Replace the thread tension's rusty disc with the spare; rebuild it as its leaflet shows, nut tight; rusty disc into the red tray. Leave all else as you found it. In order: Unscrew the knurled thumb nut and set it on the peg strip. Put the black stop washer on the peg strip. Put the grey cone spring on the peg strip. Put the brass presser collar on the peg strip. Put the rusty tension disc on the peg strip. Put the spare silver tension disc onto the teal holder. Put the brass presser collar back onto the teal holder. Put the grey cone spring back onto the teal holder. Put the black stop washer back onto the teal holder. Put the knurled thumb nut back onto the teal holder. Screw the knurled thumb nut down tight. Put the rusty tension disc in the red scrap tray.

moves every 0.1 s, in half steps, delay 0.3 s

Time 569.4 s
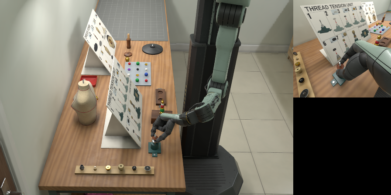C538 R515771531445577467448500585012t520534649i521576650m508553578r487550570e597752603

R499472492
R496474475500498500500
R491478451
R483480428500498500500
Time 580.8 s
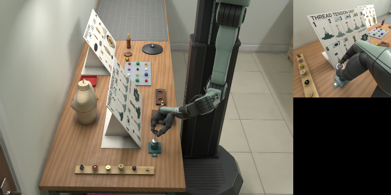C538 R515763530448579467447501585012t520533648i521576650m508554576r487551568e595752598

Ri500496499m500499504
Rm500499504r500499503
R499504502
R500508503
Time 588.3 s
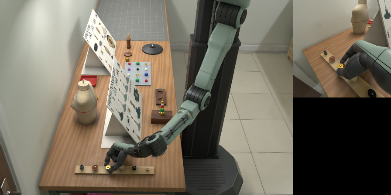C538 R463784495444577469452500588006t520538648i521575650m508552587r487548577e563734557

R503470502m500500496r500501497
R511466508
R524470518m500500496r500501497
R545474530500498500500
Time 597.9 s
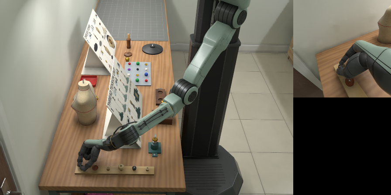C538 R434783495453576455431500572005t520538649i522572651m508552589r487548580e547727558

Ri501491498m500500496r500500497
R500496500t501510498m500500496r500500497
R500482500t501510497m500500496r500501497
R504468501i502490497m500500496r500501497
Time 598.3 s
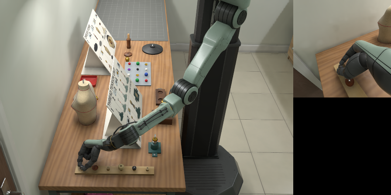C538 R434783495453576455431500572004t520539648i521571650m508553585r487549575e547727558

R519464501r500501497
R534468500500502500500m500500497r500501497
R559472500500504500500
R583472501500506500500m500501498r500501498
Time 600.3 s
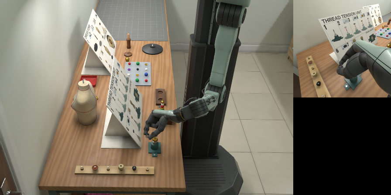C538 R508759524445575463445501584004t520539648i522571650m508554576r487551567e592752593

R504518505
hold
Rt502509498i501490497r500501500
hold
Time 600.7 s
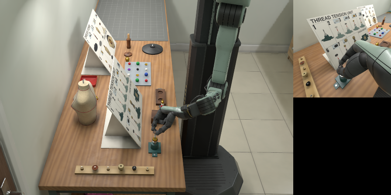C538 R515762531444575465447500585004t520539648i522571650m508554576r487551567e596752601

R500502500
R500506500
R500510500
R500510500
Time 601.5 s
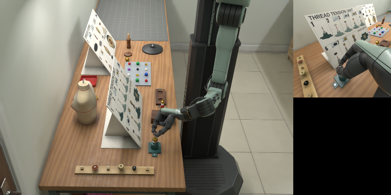C538 R515764531444576466447500585004t520539649i522571650m508554576r487552567e596752602

R500526500
R500524500
R502518501
hold
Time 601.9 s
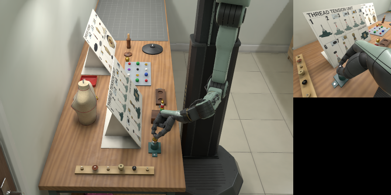C538 R515768531444576466447500585004t520539649i522571650m508554576r487552567e597752603

R500502500
hold
hold
Rt501508498i501493498
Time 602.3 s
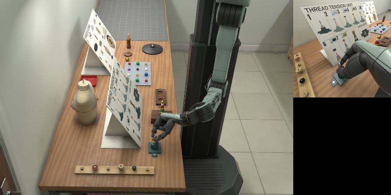C538 R515772531444576465448500585004t520539649i522571650m508554576r487552567e597752604

Rt500503499i500498499
Rt500499500i500501500
hold
Rt500499500i500501500
Rt500499500
Rt500497500i499503500
Rt500493500i499508500m500499503r500498503
Rt499495500i499507500m500497505r500497507
Rt499498500i499503500m500499508r500497508
R502496501t500501500m500500505r500499507
R506482502i500499500m500500503r500500505
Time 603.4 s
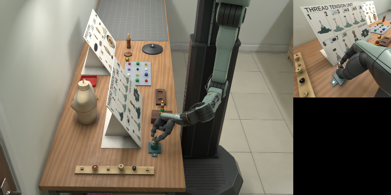C538 R515772531444576466447500585011t520534649i521576650m508553577r487551568e597752604

R509466504t500501500m500500503
R508458503r500500502
R502458497500498500500m500500503
R488466482500492500500m500500503
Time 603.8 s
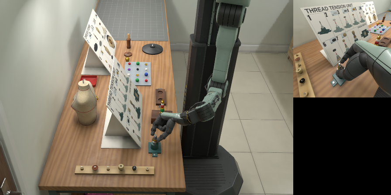C538 R516770531444576466447500585014t520532649i520580650m508552584r487549578e597752604

R472478463501484498500
R461490448501478498500m499501502
R453500439503476500500
R451518438503474500500m500501501
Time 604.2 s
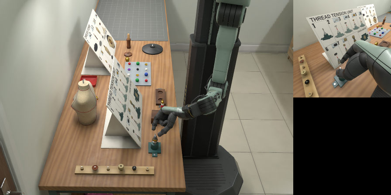C538 R516761530446576464445500583013t520533649i520579650m508551588r487549579e596752601

R455538443501472498500
R460552446501472498500
R463556452501476498500
R471546465501482498500
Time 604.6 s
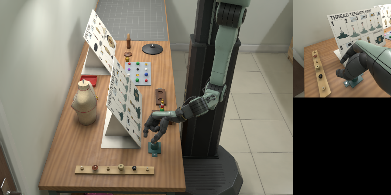C538 R507762517454577457431499572014t520533649i520579650m508552589r487549579e592752594

R480532476500486500500
R491516489
hold
hold
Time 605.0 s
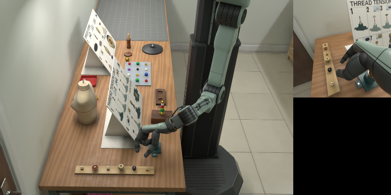C538 R499773506464579451419500559014t520533649i520579650m508553590r487549579e589751591

hold
R492506484
R481512469
R475516462
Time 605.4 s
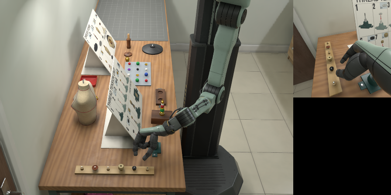C538 R498775505465579449417500556014t520533649i520579650m508553590r487549579e589751591

R476518465
R483524476
R491528489
R496524495
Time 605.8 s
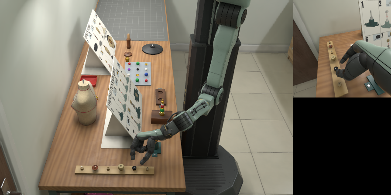C538 R494777499465579449417500556014t520533649i520579650m508553590r487549579e586750586

R500518500
hold
hold
R500500500
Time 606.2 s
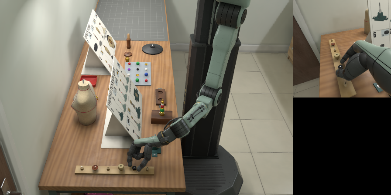C538 R491783495465579449417500556014t520533649i520579650m508553590r487549579e584749583

hold
Rt499502500i500497500
Rt500505500i501494500
Rt500505500i501493500
Rt500505500i501493500
Rt500505500i501494500
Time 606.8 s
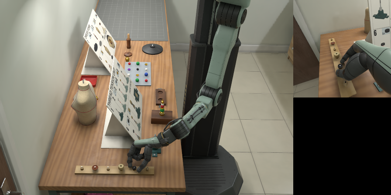C538 R492784496465579449417500556013t520533649i520579650m508553590r487549579e584749583

Rt500503499i500496499
Rt500506498i501493497m500500498r500500498
Rt500510497i501490496m500499496r500500496
Rt501511497
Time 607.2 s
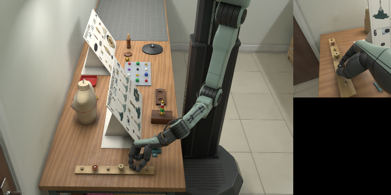C538 R492784496465579449417500556006t520537649i521572651m508553590r487549579e584749583

Rt501512497i502490497m500500496r500500497
R500498500m500500496r500500497
R500486500m500500496r500500497
R500470500t501511497m500500496r500501497
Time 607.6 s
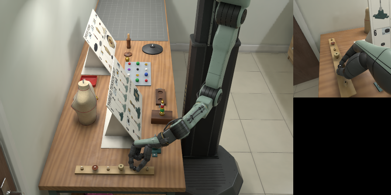C538 R492784496465579449417500556004t520538649i521571650m508552586r487549576e584749583

R504462505m500500496r500501497
R509460514500504500500
R521452530500510500500i501490497m500500497r500501497
R531444542500514500500
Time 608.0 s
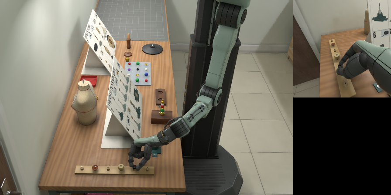C538 R492781496465579449417500556004t520538649i522571650m508552581r487549572e584749583

R537440551500516500500m500501498r500501498
R541440556500518500500
R546450563500520500500
R549464569501520498500
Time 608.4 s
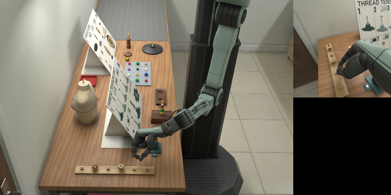C538 R496770502462579451421500562004t520538649i521571650m508552577r487550569e586750585

R551484573501520498500
R550500571501518498500
R540510558500514500500
R528516543500512500500
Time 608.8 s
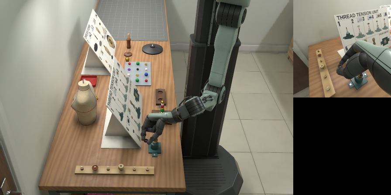C538 R505759516455578457431500572004t520538649i521571650m508553576r487551568e591751591

R519524526
R509528511
R502518504
hold
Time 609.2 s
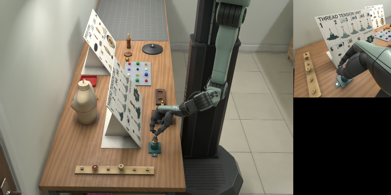C538 R514760529451578462439501579004t520538649i521571650m508553576r487551568e596752601

hold
R499504502
R499510502
R500510503
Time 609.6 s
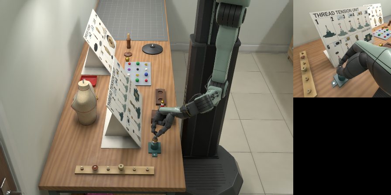C538 R515764531451579462440501580004t520538649i521571650m508553576r487551568e597752603

R502508501
R500510500
R500510500
R500512500
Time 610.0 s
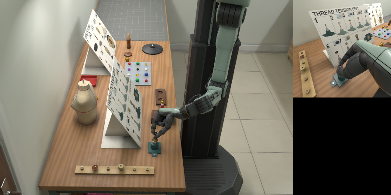C538 R515766531451579463440501580004t520538649i521571650m508553576r487551568e597752604

R501512498
R500508500
hold
R500500500
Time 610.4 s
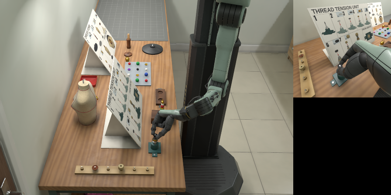C538 R515768531451579463440501580004t520538649i521571650m508553576r487551568e598752605

hold
Rt501508498i501492498m500501499r500501500
Rt500503499i500497499m500500499r500501500
Rt500499500i500500499m500499500r500499500
Ri500501500m500499501r500499500
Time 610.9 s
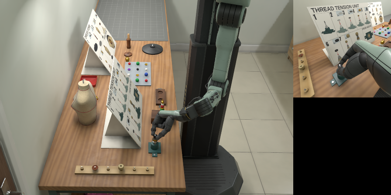C538 R515769531451579463440501580005t520538649i521571650m508553576r487551568e598752605

Rt500499500
Ri500501500
Rt500497500i500503500
Rt500494500i499507500m500500502r500499503
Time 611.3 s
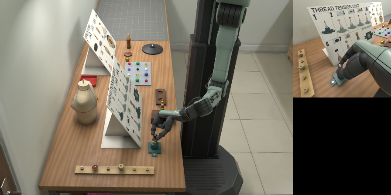C538 R515769531451579463440501580007t520537649i521573650m508553576r487551568e598752605

Rt500493500i499509500m500499506r500499506
Rt500496500m500500504r500499506
Rm500500508r500499507
Rr500499506
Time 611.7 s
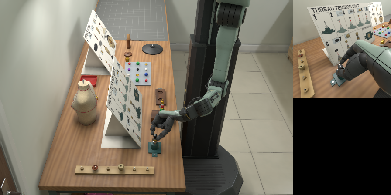C538 R515769531451579463440501580014t520532649i521578650m508553578r487550570e598752605

R500496500m499500506
R503482502r500500502
R506468505m500500502
R500470500506496499500
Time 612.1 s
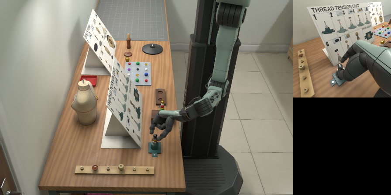C538 R515769531451579463440501580019t519530649i520583650m508552587r487548578e598752605

R489478492508488499500
R476492482512480497500
R467502474515474496500
R462506470516470494500
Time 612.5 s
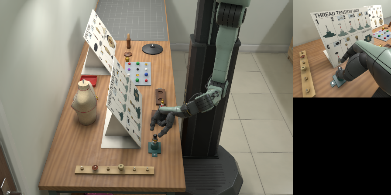C538 R515763531452580463438499578019t519530649i520583650m508552589r487548579e597752604

R462508470516470494500
R461508469516470494500
R461510469516470494500
R461510469515470496500
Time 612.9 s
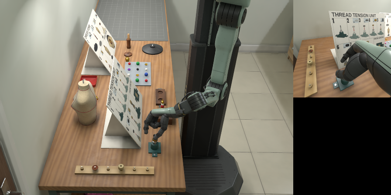C538 R509764526463586464423494563019t519530649i520583650m508552589r487548579e595752600

R462508470515470496500
R462508468516470494500
R462508468518470496500
R462508468518470496500
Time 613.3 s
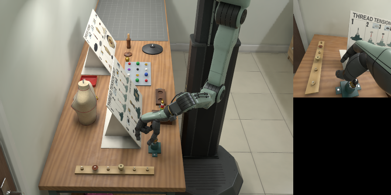C538 R500766519475591468410490543019t519530649i520583650m508552589r487548579e590752593

R461510469516470494500
R461510469515470496500
R463508469515470496500
R462508468515470496500
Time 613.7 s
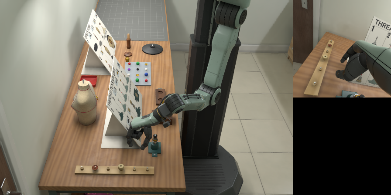C538 R492768512486596477402490520019t519530649i520583650m508552589r487548579e583750586

R462510468516470494500
R462510468516472494500
R465508467515472496500
R468508469515472496500
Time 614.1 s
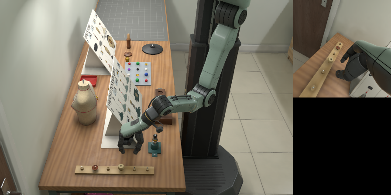C538 R484771505494599487400493495019t519530649i520583650m508552589r487548579e574746579

R471506475512478497500
R483504486506488499500
R495500496500496500500
hold
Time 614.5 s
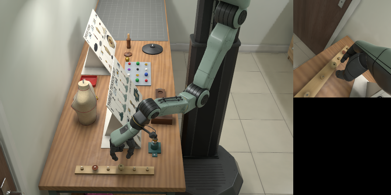C538 R476773499500600499404499474019t519530649i520583650m508552589r487548579e564741571

hold
R504514491500500500500
R504530484
R504534484
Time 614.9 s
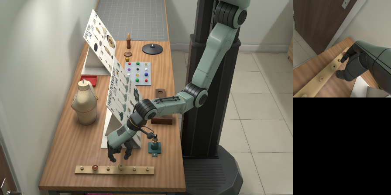C538 R475773498500600500404500470019t519530649i520583650m508552589r487548579e562739569

R503530490
R501524496
R500518500
hold
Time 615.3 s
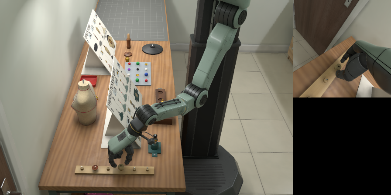C538 R476779495500600500404500470019t519530649i520583650m508552589r487548579e562739568

R500502500
hold
hold
Rt500504500i500496500
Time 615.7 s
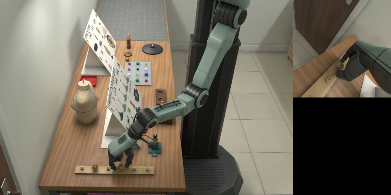C538 R476782495500600500404500470019t519530649i520583650m508552589r487548579e563740569

Rt500505500i500494500
Rt500505500i500494500
Rt500505500i501494500
Rt500504500i501494500
Rt500502499i500496499
Rt501507498i501492497m500500498r500500498
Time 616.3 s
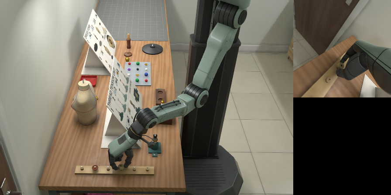C538 R476782495500600500404500470011t520534649i520578650m508552589r487548579e563740569

Rt501512496i502488496m500500496r500500496
Rt501513496
Rt501513497i502488497m500500496r500500496
R500490500m500500496r500500497
